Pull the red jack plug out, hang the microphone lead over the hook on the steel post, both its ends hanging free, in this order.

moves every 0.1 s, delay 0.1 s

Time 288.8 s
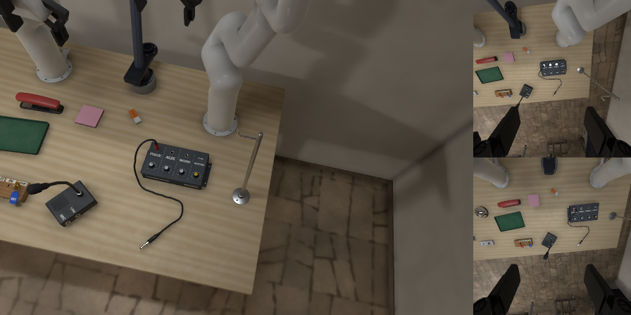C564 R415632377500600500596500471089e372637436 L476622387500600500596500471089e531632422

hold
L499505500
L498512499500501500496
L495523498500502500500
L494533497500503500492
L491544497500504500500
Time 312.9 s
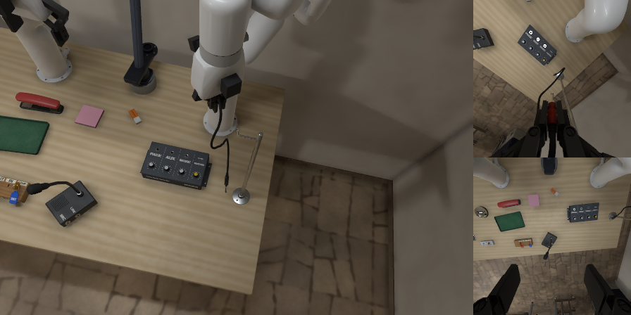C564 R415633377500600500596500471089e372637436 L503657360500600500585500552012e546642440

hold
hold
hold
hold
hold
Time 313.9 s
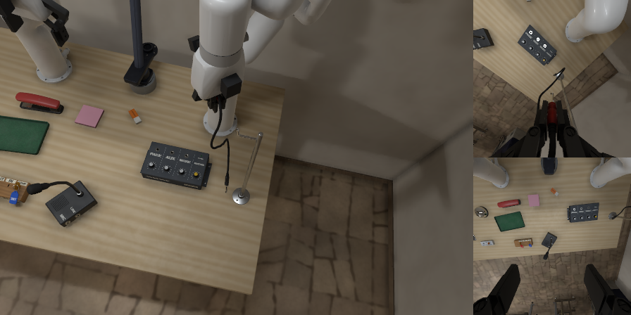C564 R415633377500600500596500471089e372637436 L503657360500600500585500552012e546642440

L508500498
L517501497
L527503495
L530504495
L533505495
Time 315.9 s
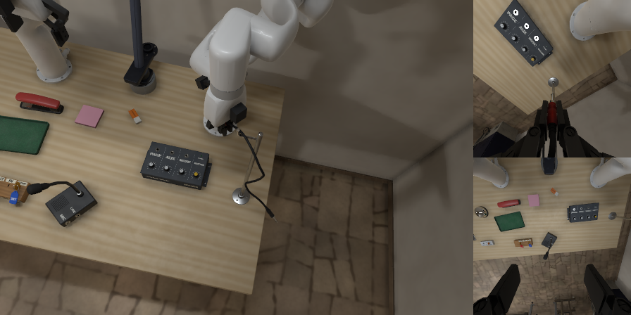C564 R415632377500600500596500471089e372637436 L509698366504600494575501566012e554662460

L500548501499495500500
L500547500498496500500
L500548500499496500500
L500548501499496500500
L500546501499495500500
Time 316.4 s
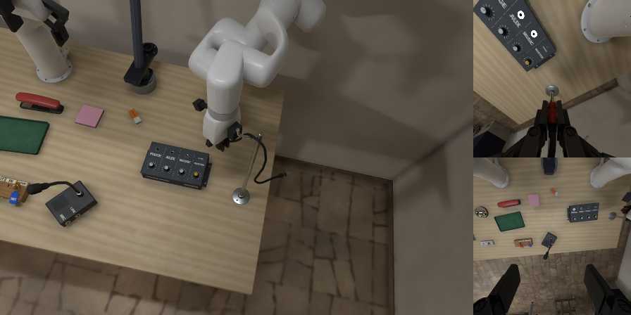C564 R415632377500600500596500471089e372637436 L509721366505600493570501571012e553668466

L500541501498496500500
L500533501499497500500
L500524501
L500508499500499500500
L500494498e504500497
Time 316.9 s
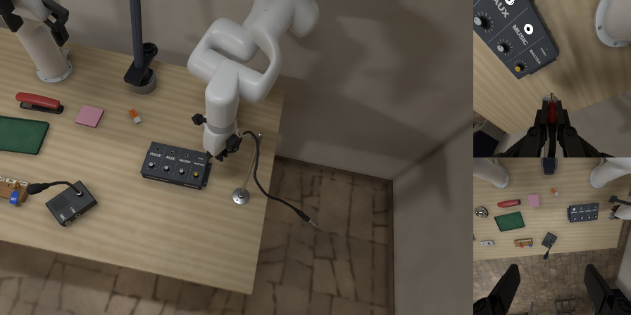C564 R415632377500600500596500471089e372637436 L509734366506599491567503574012e550668469

L500484497
L499482497
L500484497
L500487498
L500492499
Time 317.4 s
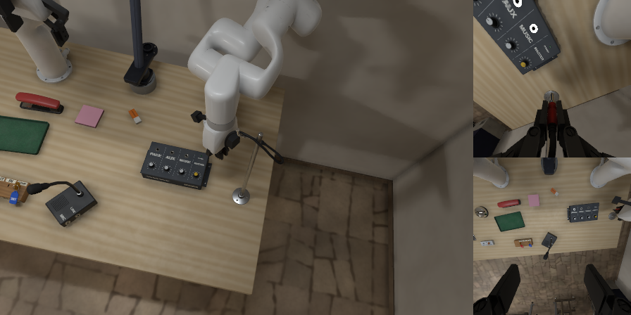C564 R415633377500600500596500471089e372637436 L509727365506599491567503574012e552667467

hold
L500500500
hold
hold
hold
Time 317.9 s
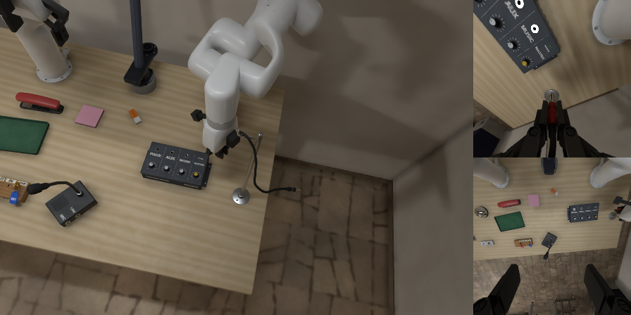C564 R415633377500600500596500471089e372637436 L509726365506599491567503574012e552667466

hold
hold
hold
hold
hold
